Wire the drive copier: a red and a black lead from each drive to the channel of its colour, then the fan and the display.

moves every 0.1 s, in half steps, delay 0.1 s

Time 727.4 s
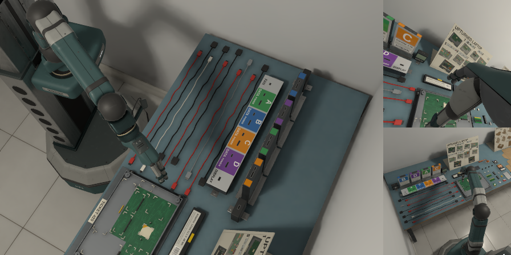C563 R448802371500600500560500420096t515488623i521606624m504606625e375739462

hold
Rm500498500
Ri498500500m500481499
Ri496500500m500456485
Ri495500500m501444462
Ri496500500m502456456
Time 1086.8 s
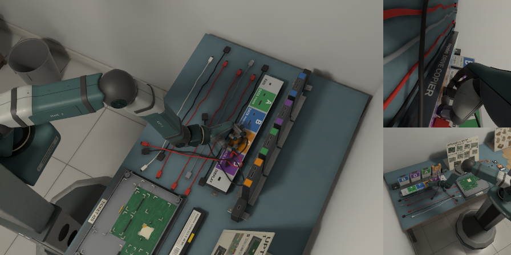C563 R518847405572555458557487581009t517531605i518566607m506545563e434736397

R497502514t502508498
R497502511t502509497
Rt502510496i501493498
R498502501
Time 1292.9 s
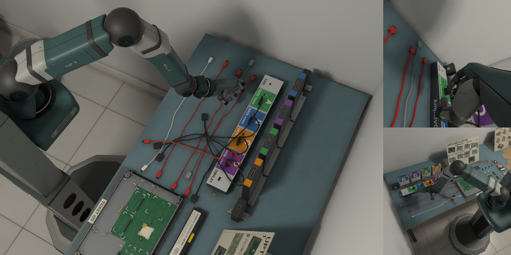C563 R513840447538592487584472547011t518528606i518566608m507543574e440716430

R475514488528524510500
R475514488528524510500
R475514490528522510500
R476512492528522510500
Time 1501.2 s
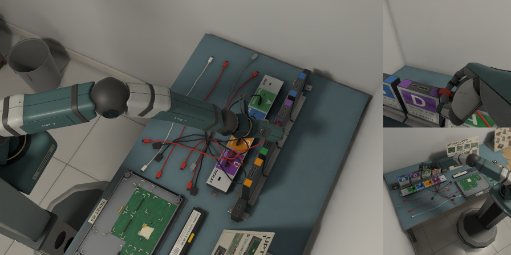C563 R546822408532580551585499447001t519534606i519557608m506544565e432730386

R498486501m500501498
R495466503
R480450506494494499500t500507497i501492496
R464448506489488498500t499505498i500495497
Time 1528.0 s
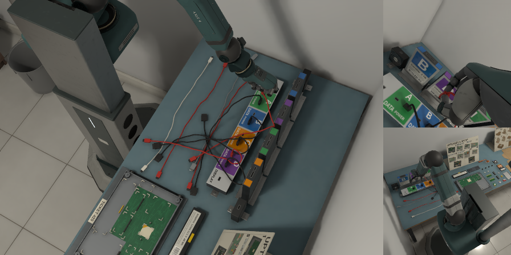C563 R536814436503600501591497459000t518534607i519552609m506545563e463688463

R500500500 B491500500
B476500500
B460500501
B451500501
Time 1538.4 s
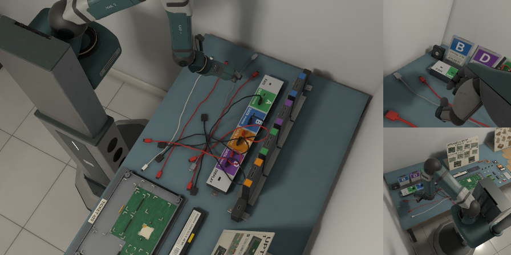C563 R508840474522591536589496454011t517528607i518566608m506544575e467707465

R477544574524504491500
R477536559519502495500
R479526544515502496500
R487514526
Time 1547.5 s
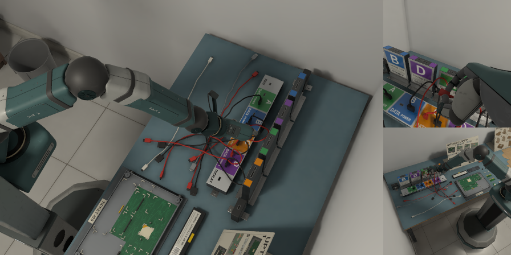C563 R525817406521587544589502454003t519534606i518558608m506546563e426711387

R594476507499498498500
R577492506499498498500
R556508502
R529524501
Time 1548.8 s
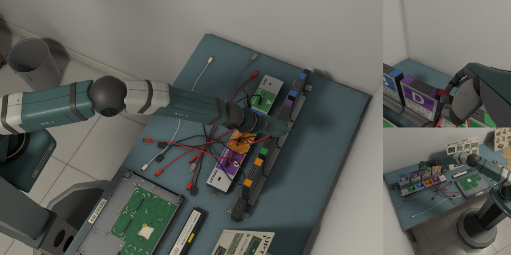C563 R545819408521588543590500456003t518533606i518558608m506546563e431729387

R499516503506504498500t500503499i501497498m500499501
R499514503511510495500t500502499m500499502
R500506500514512491500m500499503
R499504498515512490500m500499503
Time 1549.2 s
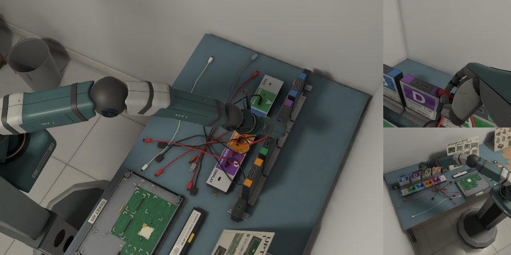C563 R545821408526585546587500451003t518533606i519558608m506545564e431730387

R500506500514510491500m500499503
R500508500508506495500
R500510500
R501510502
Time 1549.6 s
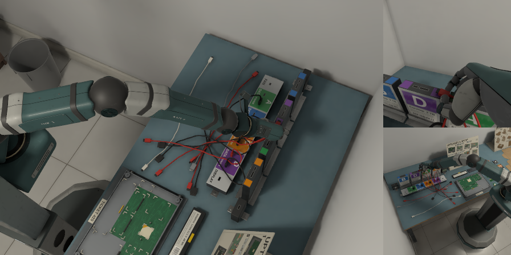C563 R545821408533579551584500446002t519533606i519558608m506544567e432730387

R501510502t499501500i500498499m500500501
hold
hold
Rm500500501
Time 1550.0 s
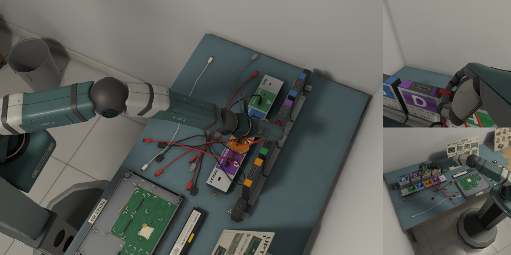C563 R546822408533579551584500446002t519533606i519558607m506543568e432730387

Ri500498500
Rm500500501
hold
Rt499502499i500497499m500500501
Rt500505498i501495498
R500504500t500508496i501492496m500501498
Rt500509496m500500497
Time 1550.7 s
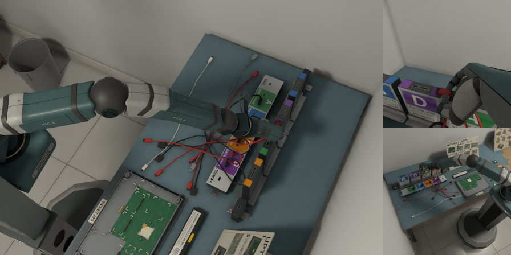C563 R546822408533579551584500446002t518534606i518558607m506543569e432730387

R498502501
Rm500500497
hold
Rm500501498
hold
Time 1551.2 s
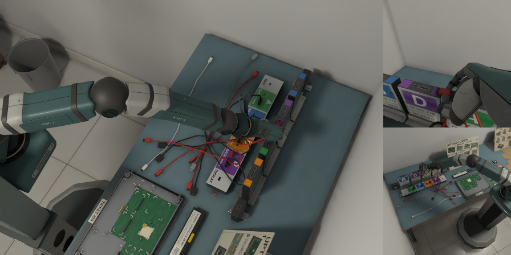C563 R545822408533579551584500446001t518534606i518558607m506544564e432730387

R500498500m500501498
R498484501
R495466503t500507497i501493497
R480450506494494499500t500504498i501495498
R465448505487488499500t500503499i501496499
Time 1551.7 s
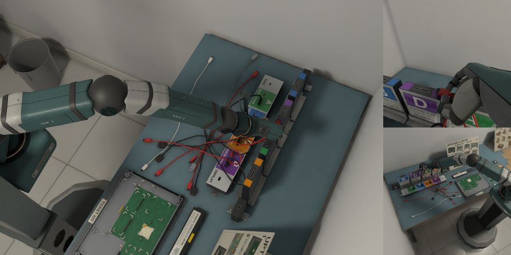C563 R545817408533580551584500446002t518534606i518558608m506545562e430724387

R452458502480482498500i501496498m500500501
R442470499475478497500t500504498i501495497
R440478495472476497500
R443482496471476495500t501505497
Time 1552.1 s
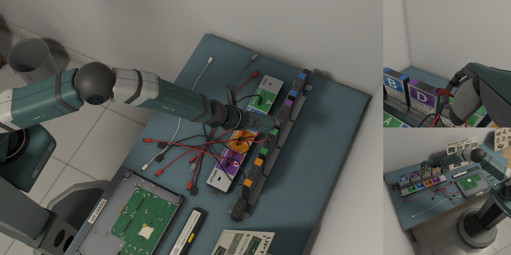C563 R534809408528586542591490459002t518534606i519558608m506545563e425709387

R451488498471476495500t501506497i501494497m500500499
R461490501472476497500t501505498i501495498
R472494504472476497500t500504499
R480496506473476495500i501496498
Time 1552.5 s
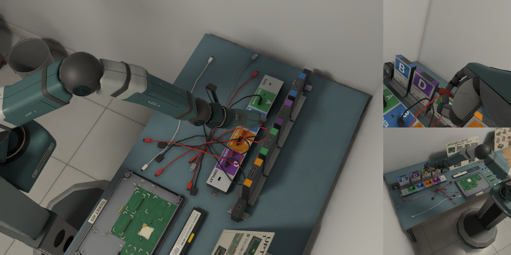C563 R524807407526593528596480479002t518534606i519558608m506545563e421702387

R488498507473476495500m500500501
R496500509473476495500t500504498
R502500511471476495500
R505500511471476495500
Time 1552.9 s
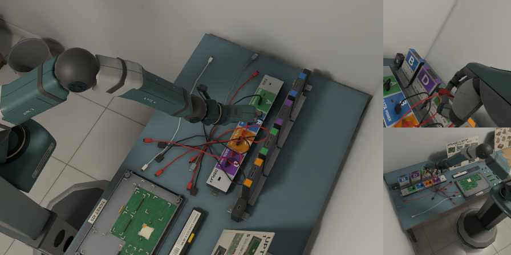C563 R522807408526596513597474501003t518534606i519558608m506545563e420701389

R505500508472476494500
R505500508472476494500
R505498508472476494500
R506498510472476494500
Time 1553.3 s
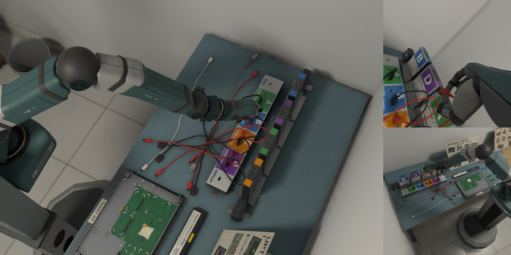C563 R523807409529596497593472524002t518534606i519558608m506545563e421701390

R506498510472476494500
R507498507472476494500
R507496507472478494500
R508496509472478494500
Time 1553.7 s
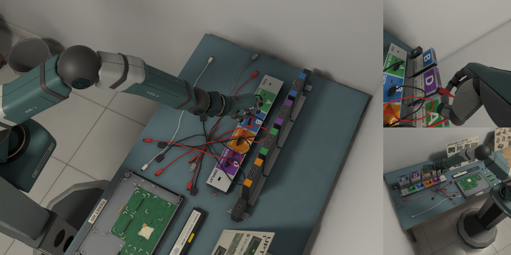C563 R525806410535592483586476546002t518534606i519558608m506545563e421702392

R508496509471476492500
R511496510471476492500
R516496511473478491500
R522498512474478493500
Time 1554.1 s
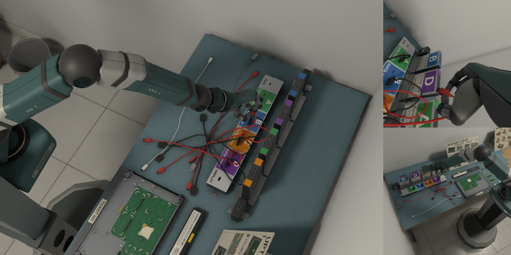C563 R527805411544585471575483564002t518534606i519558608m506545563e421704393

R531500516471478492500
R542502518471476492500
R553506521471478492500
R563508524471478492500t501505498i501495497
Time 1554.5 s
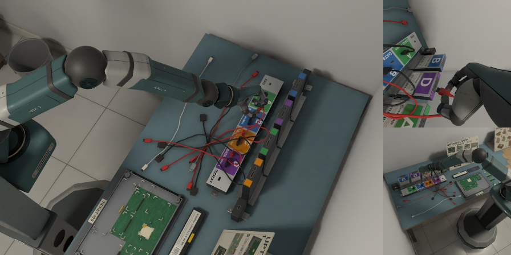C563 R536805414554575463562494578002t518534606i519558608m506545563e425711395

R568510528473478491500t501506497i501494497
R570514532473478491500t501507497i501493497
R565518532472476489500t501508496i501492496m500500499
R554524530473478491500t501509496
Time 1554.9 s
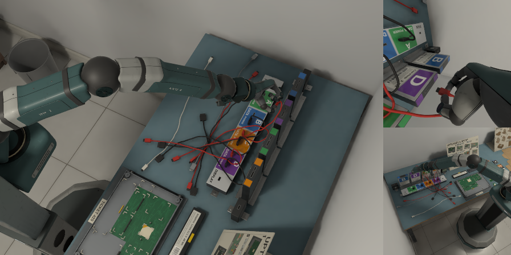C563 R551807420565564458548508587002t518534606i519558608m506545563e430730398

R531534518484486494500
R510540508t500509496i501491496
R499526503499498498500t500508497i501493496
R498510501t500505498i501495498
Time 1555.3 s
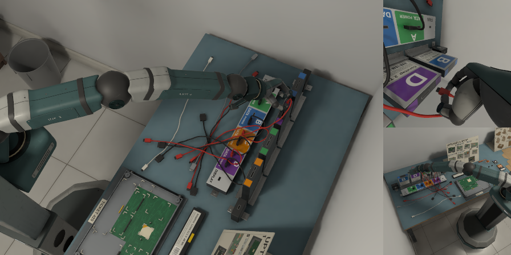C563 R557814423570557458541515590002t518534606i518558608m506545562e431743399

Rt500504498i501496498
Rm500500501
R500498500501500497500
R500498500501500490500
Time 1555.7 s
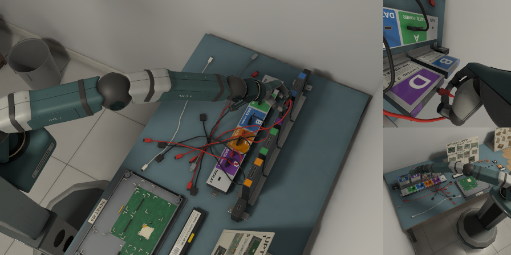C563 R556815423571557458541516590002t518534606i519558608m506545563e431743399

R500500500501498483500
R499502498503498482500
R499502498502498485500
hold
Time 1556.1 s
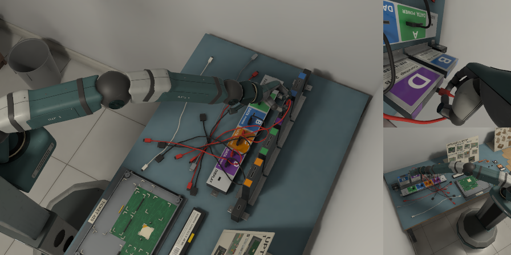C563 R557814423577549459542510590002t518534606i519558608m506545563e431741399

R500500500501500497500
hold
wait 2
R500502500
R497502499
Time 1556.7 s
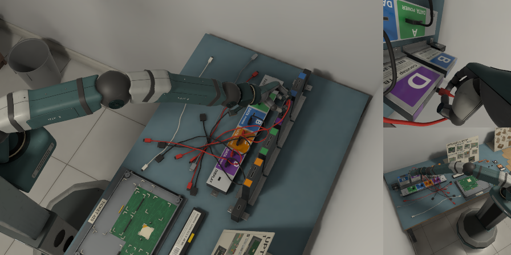C563 R557814423578547459542508590002t518534606i519558608m506545563e431741399

R497502499
R499502498
R499502498
R498502497
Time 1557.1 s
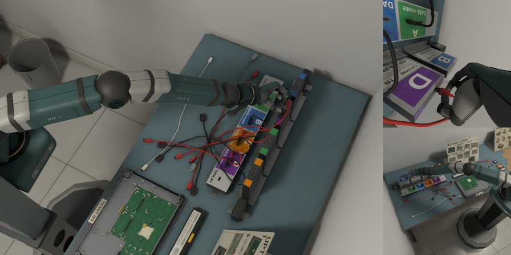C563 R556815423578547459542508590002t518534606i519558608m506545563e431740399

hold
hold
R498500501
hold
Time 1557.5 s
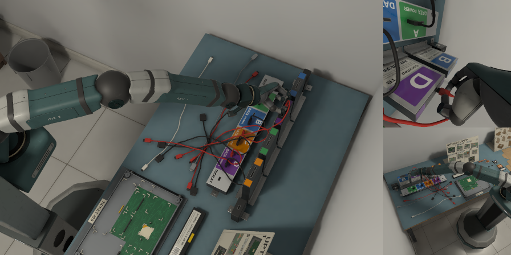C563 R556815422578547459542509590002t518534606i519558608m506545563e431740399

R499500503
R499500503
R500500504
hold
